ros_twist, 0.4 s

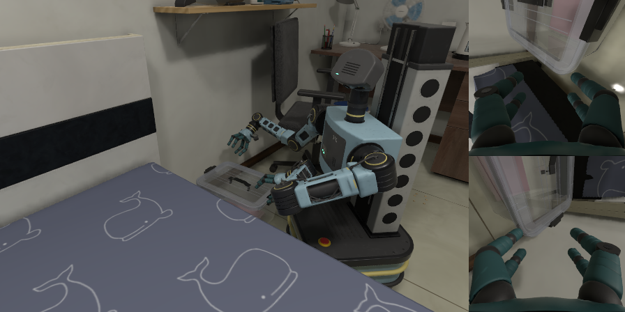R 432 -569 66, 66 45 -60, 49 36 80, 70, tips 18 -43 131, 19 43 131, -19 43 131, -19 -43 131. L 333 -130 69, 71 -28 -65, -58 29 -76, 70, tips 18 43 131, 19 -43 131, -19 -43 131, -19 43 131. Camera 547 944 833, -6 -88 -47, -100 7 0

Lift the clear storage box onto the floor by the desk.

right_twist: {linear: {x: 0.000, y: 0.001, z: 0.011}, angular: {x: 0.00, y: 0.00, z: 0.00}}
right_gripper: {position: 0.070}
right_thumb: {thumb_x: 0.000, thumb_y: 0.000, thumb_z: 0.000}
right_index: {index_x: 0.000, index_y: 0.000, index_z: 0.000}
right_middle: {middle_x: 0.000, middle_y: 0.000, middle_z: 0.000}
right_ring: {ring_x: 0.000, ring_y: 0.000, ring_z: 0.000}
left_twist: {linear: {x: 0.001, y: 0.000, z: 0.011}, angular: {x: 0.00, y: 0.00, z: 0.00}}
left_gripper: {position: 0.071}
left_thumb: {thumb_x: 0.000, thumb_y: 0.000, thumb_z: 0.000}
left_index: {index_x: 0.000, index_y: 0.000, index_z: 0.000}
left_middle: {middle_x: 0.000, middle_y: 0.000, middle_z: 0.000}
left_ring: {ring_x: 0.000, ring_y: 0.000, ring_z: 0.000}
